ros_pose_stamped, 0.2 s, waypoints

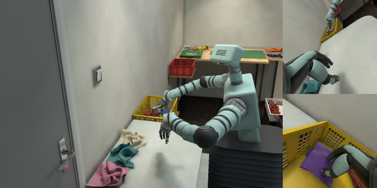R 624 -303 78, -1 24 -97, 100 -3 -1, 24, tips 13 21 104, 18 57 105, 3 58 105. L 436 215 212, 3 -5 -100, -57 82 -6, 34, tips 13 -16 105, 18 -62 105, 3 -62 105. Base. Camera 147 1504 997, 29 -89 -36, -96 -29 -3
right_pose: {position: {x: 0.6245, y: -0.3033, z: 0.0779}, orientation: {x: -0.712, y: -0.691, z: -0.082, w: 0.090}}
right_gripper: {position: 0.0235}
right_thumb: {thumb_x: 0.0127, thumb_y: 0.0214, thumb_z: 0.1041}
right_index: {index_x: 0.0179, index_y: 0.0572, index_z: 0.1052}
right_middle: {middle_x: 0.0032, middle_y: 0.0578, middle_z: 0.1055}
left_pose: {position: {x: 0.4360, y: 0.2147, z: 0.2123}, orientation: {x: -0.301, y: 0.953, z: -0.028, w: 0.006}}
left_gripper: {position: 0.0336}
left_thumb: {thumb_x: 0.0126, thumb_y: -0.0162, thumb_z: 0.1048}
left_index: {index_x: 0.0182, index_y: -0.0623, index_z: 0.1053}
left_middle: {middle_x: 0.0031, middle_y: -0.0624, middle_z: 0.1052}
base: {forward: 0.0000, left: 0.0000, turn_left: 0.000}

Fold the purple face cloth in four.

right_pose: {position: {x: 0.6219, y: -0.3001, z: 0.0552}, orientation: {x: -0.712, y: -0.691, z: -0.083, w: 0.090}}
right_gripper: {position: 0.0237}
right_thumb: {thumb_x: 0.0128, thumb_y: 0.0211, thumb_z: 0.1041}
right_index: {index_x: 0.0179, index_y: 0.0573, index_z: 0.1051}
right_middle: {middle_x: 0.0032, middle_y: 0.0578, middle_z: 0.1054}
left_pose: {position: {x: 0.4362, y: 0.2149, z: 0.2120}, orientation: {x: -0.301, y: 0.953, z: -0.029, w: 0.005}}
left_thumb: {thumb_x: 0.0127, thumb_y: -0.0162, thumb_z: 0.1048}
left_index: {index_x: 0.0182, index_y: -0.0624, index_z: 0.1052}
left_middle: {middle_x: 0.0031, middle_y: -0.0625, middle_z: 0.1051}
base: {forward: 0.0000, left: 0.0002, turn_left: 0.000}
